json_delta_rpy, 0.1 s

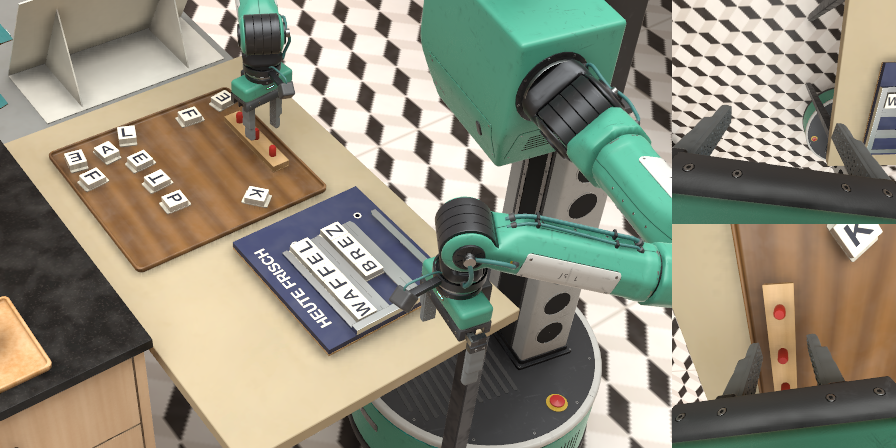R 442 -203 71, 0 1 -100, 95 31 1, 49. L 453 530 252, -1 0 -100, 0 -100 0, 110. Base. Camera 1032 1350 1421, -32 -65 -69, -91 40 4

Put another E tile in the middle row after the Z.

{"right": {"position": {"x": 2.6, "y": -26.0, "z": -0.2}, "rotation": {"roll": -0.1, "pitch": 0.1, "yaw": 0.4}}}
